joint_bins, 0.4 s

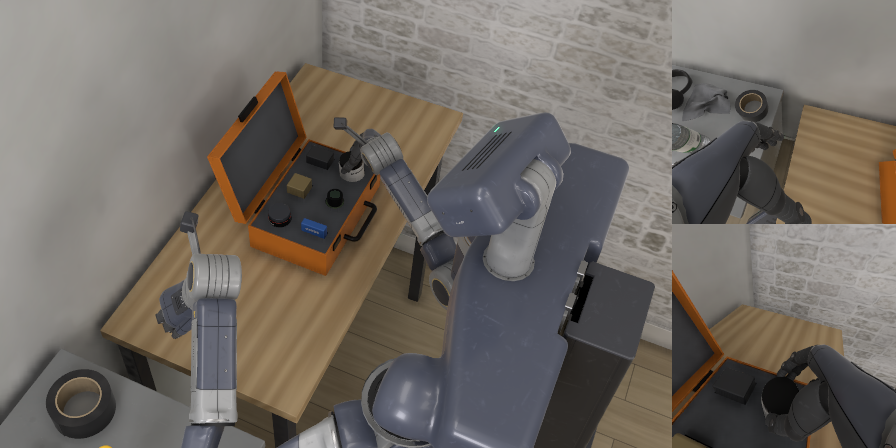R joints 36 18 -4 92 -18 -67 68, 488 -514 932, 49 0 -87, 0 -100 0, 48, tips 15 14 125, 24 76 126, 7 79 125, -10 43 56, -22 42 51. L joints 37 77 -64 104 65 -96 106, 498 81 1139, -3 -59 -81, -76 -52 40, 96, tips 15 12 123, 21 -106 124, 4 -106 125, -13 -107 122, -28 -104 102. Torso joints 659. Base. Camera -43 728 2324, 27 -58 -77, -90 -43 1

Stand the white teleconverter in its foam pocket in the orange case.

130 117 130 130 132 146 131 90 129 128 128 128 128 128 128 128 128 128 128 128 128 128 128 128 128 128 128 128 128 128 255 128 128 128 128 128 128 128 128 128 128 128 128 128 128 128 128 128 128 128
